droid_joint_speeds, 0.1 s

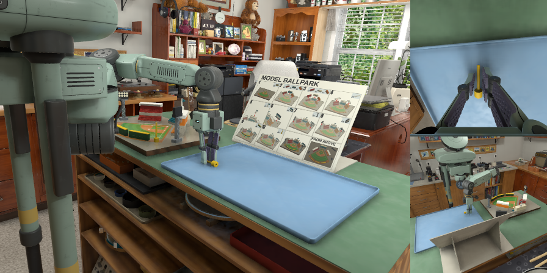R joints -63 111 78 130 65 83 -153, 572 -54 23, 0 -5 -100, 100 -9 0, 16. Torso joints 608. Base. Camera -66 -699 349, 67 69 -27, 73 -68 5

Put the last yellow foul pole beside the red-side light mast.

[-0.01, 0.01, -0.01, 0.01, 0.01, -0.01, -0.01, 1.00, 0.000, 0.000, 0.000, 0.00]
